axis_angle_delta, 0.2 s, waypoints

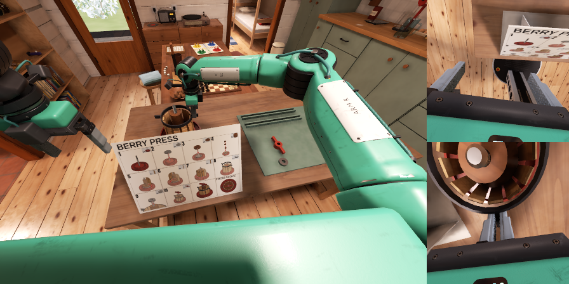R 657 46 164, 0 1 -100, 100 1 0, 7. L 350 299 336, 0 -1 -100, 1 -100 1, 110. Base. Camera 131 -4 616, 61 -5 -79, -8 -100 0

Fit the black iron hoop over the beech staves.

right position: 0.0 0.0 -1.0; rotation: 0.03 0.02 1.00 0.6; gripper: 0.0
left position: 0.0 -0.1 0.0; rotation: 0.39 -0.12 -0.91 0.9
base: 0.0 0.0 0.0
